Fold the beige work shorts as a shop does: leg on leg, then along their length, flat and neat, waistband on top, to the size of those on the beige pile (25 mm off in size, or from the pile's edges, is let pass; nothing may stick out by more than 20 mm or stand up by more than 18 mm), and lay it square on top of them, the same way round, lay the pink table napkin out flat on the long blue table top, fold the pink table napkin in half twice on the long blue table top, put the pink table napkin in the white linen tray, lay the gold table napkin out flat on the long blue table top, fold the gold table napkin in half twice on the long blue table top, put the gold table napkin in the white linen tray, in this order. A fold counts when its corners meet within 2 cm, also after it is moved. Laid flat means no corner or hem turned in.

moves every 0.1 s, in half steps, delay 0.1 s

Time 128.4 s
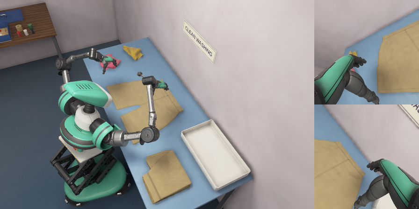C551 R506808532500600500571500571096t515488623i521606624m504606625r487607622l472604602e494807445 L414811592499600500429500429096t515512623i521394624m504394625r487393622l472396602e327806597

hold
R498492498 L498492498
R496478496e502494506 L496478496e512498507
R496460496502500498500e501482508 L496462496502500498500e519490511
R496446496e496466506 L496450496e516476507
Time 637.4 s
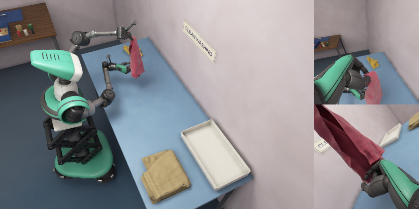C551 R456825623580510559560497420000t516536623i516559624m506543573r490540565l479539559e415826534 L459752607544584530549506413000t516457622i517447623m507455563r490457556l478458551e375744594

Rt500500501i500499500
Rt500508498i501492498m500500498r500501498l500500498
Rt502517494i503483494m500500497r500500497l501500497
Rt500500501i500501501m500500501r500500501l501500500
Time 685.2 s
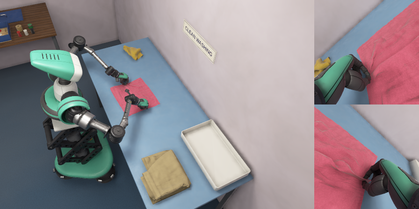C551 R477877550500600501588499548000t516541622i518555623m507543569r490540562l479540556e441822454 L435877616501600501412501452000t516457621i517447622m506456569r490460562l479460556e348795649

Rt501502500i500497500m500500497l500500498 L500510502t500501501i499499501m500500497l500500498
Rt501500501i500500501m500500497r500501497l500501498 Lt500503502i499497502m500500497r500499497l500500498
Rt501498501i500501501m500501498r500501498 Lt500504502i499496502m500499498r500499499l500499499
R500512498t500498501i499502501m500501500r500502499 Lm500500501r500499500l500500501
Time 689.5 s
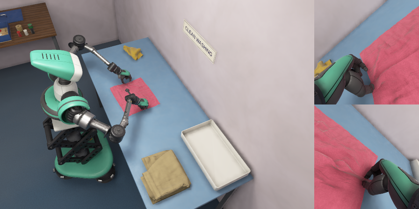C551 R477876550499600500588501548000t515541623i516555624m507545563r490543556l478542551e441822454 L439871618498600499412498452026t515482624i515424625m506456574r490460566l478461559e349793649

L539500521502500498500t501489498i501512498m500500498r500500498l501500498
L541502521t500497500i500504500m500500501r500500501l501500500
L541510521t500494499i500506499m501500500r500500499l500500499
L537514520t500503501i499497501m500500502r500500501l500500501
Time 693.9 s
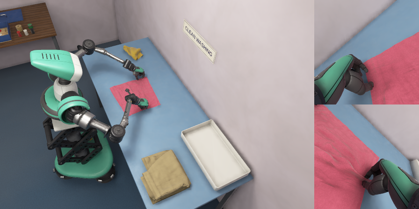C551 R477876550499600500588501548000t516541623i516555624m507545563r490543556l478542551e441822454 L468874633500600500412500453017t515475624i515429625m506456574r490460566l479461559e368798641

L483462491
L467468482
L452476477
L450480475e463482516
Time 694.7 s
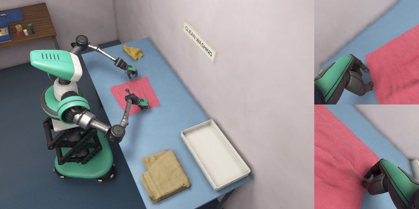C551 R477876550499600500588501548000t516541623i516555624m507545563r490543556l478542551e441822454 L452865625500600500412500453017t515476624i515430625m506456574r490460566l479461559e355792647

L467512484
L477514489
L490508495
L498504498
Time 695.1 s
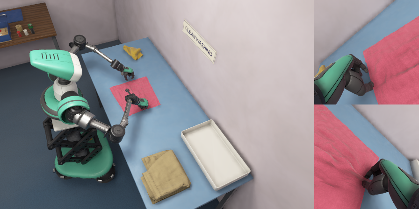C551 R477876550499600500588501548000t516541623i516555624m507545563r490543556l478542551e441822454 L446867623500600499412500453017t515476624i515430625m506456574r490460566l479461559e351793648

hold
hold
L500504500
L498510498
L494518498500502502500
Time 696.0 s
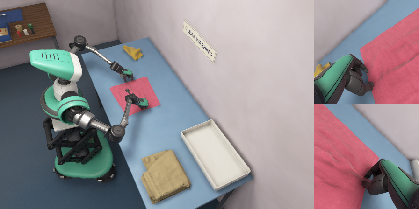C551 R477876550499600500588501548000t516541623i516555624m507545563r490543556l478542551e441822454 L443872622499600499411499454017t515476624i515430625m506456574r490460566l479461559e350795649

L496514498
L498508498
hold
hold
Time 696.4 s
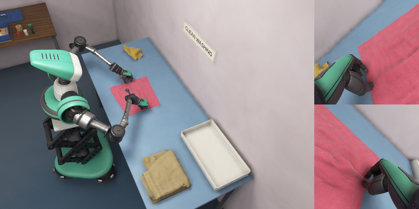C551 R477876550499600500588501548000t516541623i516555624m507545563r490543556l478542551e441822454 L443875621499600499410499456017t515476624i515430625m506456574r490460566l479461559e350796649

hold
L500502500
L500506500
L500510500
L502510502
L502510500
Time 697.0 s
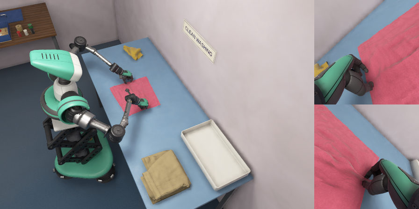C551 R477876550499600500588501548000t516541623i516555624m507545563r490543556l478542551e441822454 L443876621499600499410499456017t515476624i515430625m506456574r490460566l479461559e350797649

L500512500
L498512500
Lt500498500i501502500
Lt500494499i501507499m500500497r500500498l500500498
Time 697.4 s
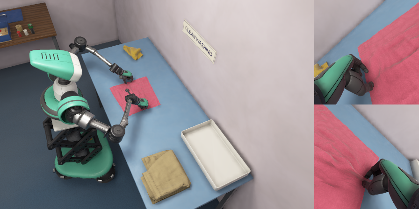C551 R477876550499600500588501548000t516541623i516555624m507545563r490543556l478542551e441822454 L443876622500600500410500456017t515476624i515432625m506457574r490460566l479461559e350797649

Lt500493499r500500497
Lm500500497l501500497
Lt500499500i500503500m500500497r500500497
Li500501500m500500497r500500497l500500498
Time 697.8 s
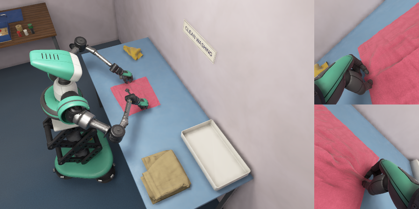C551 R477876550499600500588501548000t516541623i516555624m507545563r490543556l478542551e441822454 L443876622500600500410500456008t516470623i516437624m506457571r490460563l479461557e350797649

Lt500502501i500499501l500499498
Lt500502501r499499500l500499499
L498512498500502502500m500500501l500500501
Lm500500502r500500502
L498512498500500502500m500500503r500500502l500501502
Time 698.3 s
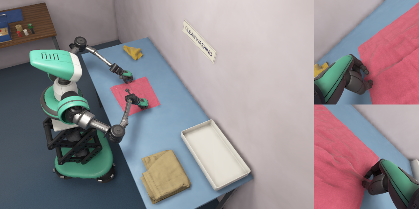C551 R477876550499600500588501548000t516541623i516555624m507545563r490543556l478542551e441822454 L443876622500600500410500456008t515470624i516438625m506457568r490459561l479460555e350797649

Lr500500502
Lm500500502l501500502
Lr500500501
Lr500500501
Lt500502501m500500501
hold
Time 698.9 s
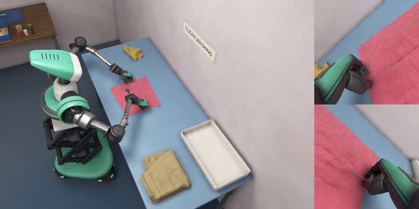C551 R477876550499600500588501548000t516541623i516556624m507545563r490543556l478542551e441822454 L443876622500600500410500456008t515470624i516437625m507457572r490459564l479460558e350797649

hold
L498512500t500498500i500503500m500500499r500500499l500500499
Lm500499498r500500498l500500498
Lt501493498i501508498m500500497r500500497
Lt501491497i502510497m500500497r500500497l500500498
L498510500t501491498m500500497r500500497l501499498
Lt501493499i501506499m500500497r500500497l501499498
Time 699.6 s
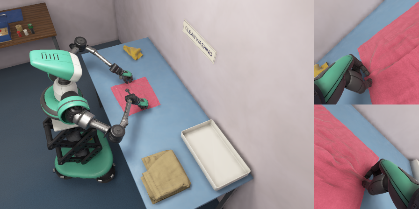C551 R477876550499600500588501548000t516541623i516555624m507545563r490543556l478542551e441822454 L443876622500600500410500456002t515466623i516442624m507457570r490459562l479460556e350797649

L500508500t501490497i501509497m500500497l500499498
L500510500m500500497r500499497l500500498
Lt501493498i501507498m500500497l500500498
L498512502t501495499i501505499m500499498l500499498
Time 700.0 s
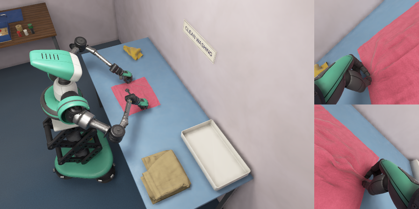C551 R477876550499600500588501548000t516541623i516556624m507545563r490543556l478542551e441822454 L443877621500600500410500456000t516462622i517447623m507457566r490459559l479459553e351797649

Li501504499m500499498r500499498
Lt500494499i500505499l500499499
L498512500m500499499r499499499
Lt501492498i501507498
Lt501488496i502510496
L498512502t501487495i502512495
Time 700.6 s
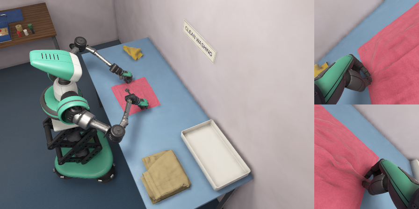C551 R477876550499600500588501548000t516541623i516555624m507545563r490543556l478542551e441822454 L443876621500600500410500456000t516462623i517448624m507455563r490458556l478458551e350797649

Lt502483494i503515493r500499500
Lt502481493i503517492
Lt503472486i504526485
Lt502471485i502527484
L498510500t503470485i504528484
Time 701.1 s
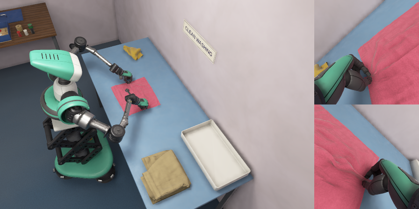C551 R477876550499600500588501548000t516541623i516555624m507545563r490543556l478542551e441822454 L443876621500600500410500456000t516461623i518448624m507455563r490457556l478458551e350797649

L498510502
L498512502
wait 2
R498502498 L498504502
R498492498498502500500 L496494502
R500476500498504500500 L498476502500500500500t504470485i506529483
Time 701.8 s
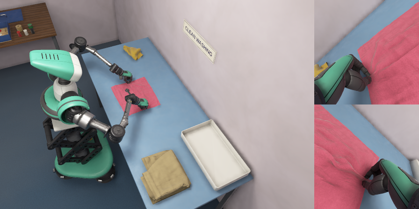C551 R477876550499600499588502548000t516541623i516555624m507545563r490543556l478542551e441822454 L443876621500600500410500456000t515460623i517447624m507455563r490457556l478458551e350797649

R500458500500506498500 L498458500
R498446500 L498446498
R500442500500504498500 L500442498
R504442502500502498500 L502442498500498498500
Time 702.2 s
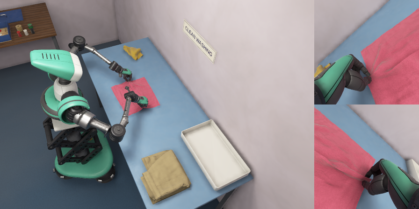C551 R477869550500600499589501545000t515541623i516555624m507545563r490543556l478542551e442820454 L443869622500600500410500456000t515460623i517447624m507455563r490457556l478458551e348795649

R506442504502498498500 L502442500502498496500e490480501
R506440504502496498500 L500440502502498496500e492476499
R508440503502498496500 L502440502502498498500
R512440507502498496500 L504440502502496498500
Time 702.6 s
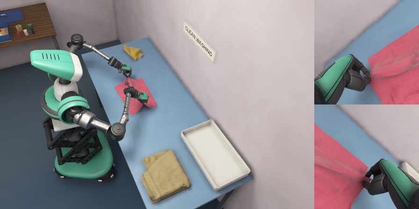C551 R478857550501600500589499545000t515541623i516555624m507545563r490543556l478542551e443816455 L443857622502600501411502455000t515460623i517447624m507455563r490457556l478458551e345791650

R514446507502496496500e507476508 L504444502502496496500
R521448511504492496500e506476506 L506446502502492494500
R527452514504488494500 L508452503504488494500
R533458520504488494500 L512458503506488496500
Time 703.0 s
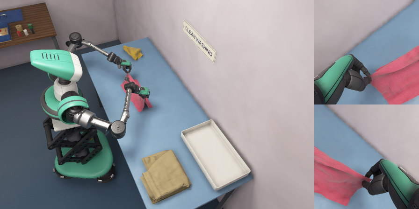C551 R481846552504600501588496547000t516541623i516555624m507545563r490543556l478542551e444811456 L444846622505600502412505453000t515460623i517447624m507455563r490457556l478458551e344787649

R538462524506488494500 L514462505504488496500
R542466525506488496500 L516466507504488494500
R544470525504490496500 L516470507504490494500
R546474527504490494500 L516474507504490496500
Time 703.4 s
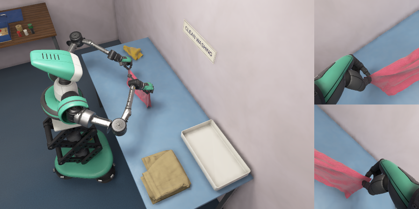C551 R488837556508600505583491555000t516541623i516556624m507545563r490543556l478542551e446809459 L447837623508600505417510445000t515460623i517447624m507455563r490457556l478458551e347785648

R546478527504490494500 L517478509504490496500e515482491
R546484529504488494500 L519482509504490494500e517484491
R548486529506488494500 L519486509504488494500e521492491
R548490531506488494500 L518492507504486496500
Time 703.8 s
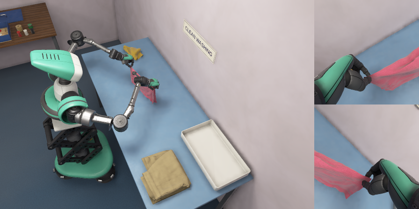C551 R499832563511599508578486562000t516541623i516556624m507545563r490543556l478542551e447808466 L451831625512599509422515439000t516460623i517447624m507455563r490457556l478458551e350782647

R550496531506486496500 L520496507506486496500
R550496531506486496500 L522494505506486496500
R550498529506486496500 L522498503506486496500
R548498531506486496500e501490544 L522498505504486496500
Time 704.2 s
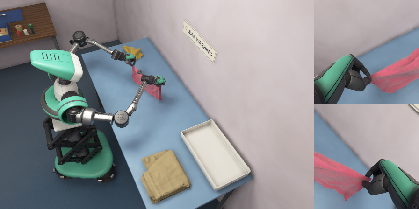C551 R510830570513598513571482568000t516541623i516556624m507545563r490543556l478542551e448808474 L455830627514598514429520432000t516460623i517447624m507455563r490457556l478458551e356781644

R548498533506486496500 L524498504504486496500
R548498533504486494500 L524498502504486496500
R548500531504488496500 L524500502504486496500
R544498529504488496500 L522498503504488498500i506530483
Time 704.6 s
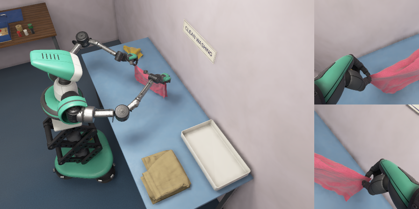C551 R521830576514597517563478575000t516541623i516556624m507545563r490543556l478542551e448806485 L461830628515597518437524426000t515460623i517447624m507455563r490457556l478458551e362780641

R538500526504490496500 L520498501504490498500
R529498520504494496500 L514498501504492498500
R519500513502496498500 L510500499t504469484
L504500500502498498500i506530482
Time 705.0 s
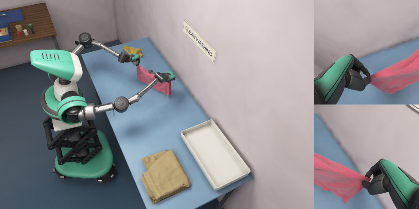C551 R529830582515597521557475578000t516541623i516556624m507545563r490543556l478542551e445802499 L465829628515596522444527422000t515460623i517447625m507455563r490457556l478458551e368780638

R502500502
L498498500500500500500
Li506531482
L500498500
